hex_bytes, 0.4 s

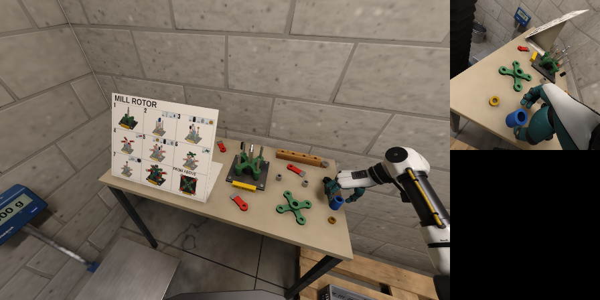R 417 564 362, 0 100 0, -95 0 32, 44, tips 15 17 124, 24 76 125, 6 77 125, -10 40 66, -21 39 60. Base. Camera 622, 0 67 74, 100 0 0

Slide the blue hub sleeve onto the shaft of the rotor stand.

7FA7FB880800800800AD88017E57FC8017CD8018007D0801800800800800800800800800800
